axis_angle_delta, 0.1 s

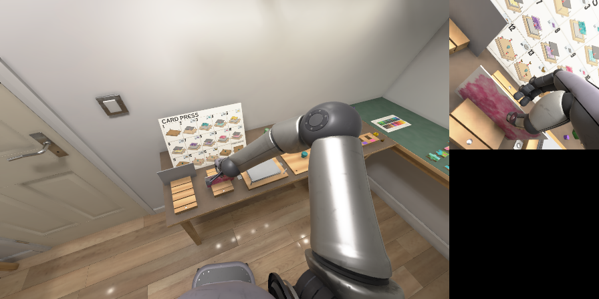R 500 -19 911, 0 0 -100, 97 26 0, 18, tips 12 24 104, 20 55 106, 6 55 105, -8 34 55. Base. Head -5 49. Camera 129 -8 1496, 66 -6 -75, -9 -100 0

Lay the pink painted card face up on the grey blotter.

position: 0.0 0.0 -0.1; rotation: 0.29 -0.90 -0.32 0.1; gripper: 1.3; thumb: 0.0 0.4 0.0; index: 0.0 -0.5 0.0; middle: 0.0 -0.3 0.0; ring: 0.0 0.0 0.0
base: 0.0 0.0 0.0
